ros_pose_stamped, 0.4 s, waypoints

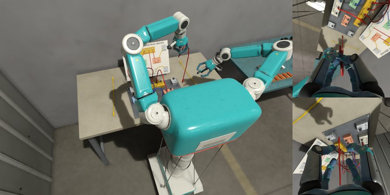R 420 -240 231, 23 50 -83, -39 83 40, 40, tips 0 -27 123, 26 0 123, 0 27 123, -26 0 123. L 405 -25 471, 12 -24 -96, 36 92 -18, 1, tips 0 1 120, 6 0 123, 0 -13 121, -12 0 121. Base. Camera -333 413 1075, 59 -18 -79, -28 -96 1
right_pose: {position: {x: 0.4200, y: -0.2405, z: 0.2315}, orientation: {x: -0.166, y: 0.942, z: 0.239, w: 0.165}}
right_gripper: {position: 0.0403}
right_thumb: {thumb_x: 0.0000, thumb_y: -0.0270, thumb_z: 0.1227}
right_index: {index_x: 0.0263, index_y: 0.0000, index_z: 0.1228}
right_middle: {middle_x: 0.0000, middle_y: 0.0268, middle_z: 0.1233}
right_ring: {ring_x: -0.0264, ring_y: 0.0000, ring_z: 0.1231}
left_pose: {position: {x: 0.4051, y: -0.0254, z: 0.4708}, orientation: {x: 0.173, y: 0.976, z: -0.107, w: 0.079}}
left_gripper: {position: 0.0007}
left_thumb: {thumb_x: 0.0000, thumb_y: 0.0014, thumb_z: 0.1199}
left_index: {index_x: 0.0064, index_y: 0.0000, index_z: 0.1227}
left_middle: {middle_x: 0.0000, middle_y: -0.0127, middle_z: 0.1208}
left_ring: {ring_x: -0.0117, ring_y: 0.0000, ring_z: 0.1208}
base: {forward: 0.0000, left: 0.0000, turn_left: 0.000}

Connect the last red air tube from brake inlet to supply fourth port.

right_pose: {position: {x: 0.4181, y: -0.2404, z: 0.2322}, orientation: {x: -0.169, y: 0.942, z: 0.240, w: 0.165}}
right_gripper: {position: 0.0401}
right_thumb: {thumb_x: 0.0000, thumb_y: -0.0264, thumb_z: 0.1220}
right_index: {index_x: 0.0264, index_y: 0.0000, index_z: 0.1228}
right_middle: {middle_x: 0.0000, middle_y: 0.0264, middle_z: 0.1228}
right_ring: {ring_x: -0.0268, ring_y: 0.0000, ring_z: 0.1232}
left_pose: {position: {x: 0.4028, y: -0.0254, z: 0.4717}, orientation: {x: 0.178, y: 0.976, z: -0.107, w: 0.072}}
left_gripper: {position: 0.0000}
left_thumb: {thumb_x: 0.0000, thumb_y: -0.0126, thumb_z: 0.1097}
left_index: {index_x: -0.0218, index_y: 0.0000, index_z: 0.1004}
left_middle: {middle_x: 0.0000, middle_y: 0.0105, middle_z: 0.1047}
left_ring: {ring_x: 0.0114, ring_y: 0.0000, ring_z: 0.1047}
base: {forward: 0.0094, left: 0.0002, turn_left: 0.007}
